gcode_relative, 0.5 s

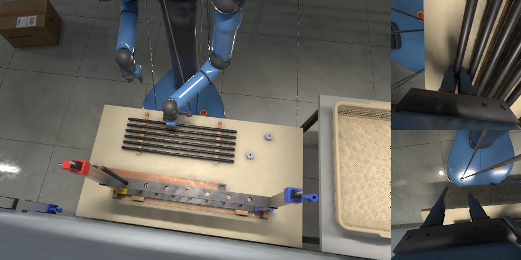R 140 -209 737, -7 0 -100, -8 100 1, 54. L 316 11 619, 0 0 -100, 100 0 0, 15. Base. Camera 819 217 2010, -33 -6 -94, -13 99 -2

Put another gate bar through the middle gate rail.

T2 G91 G1 X16.0 Y-4.0 Z73.8 A-1.2 B-1.9 C2.0 S0.3
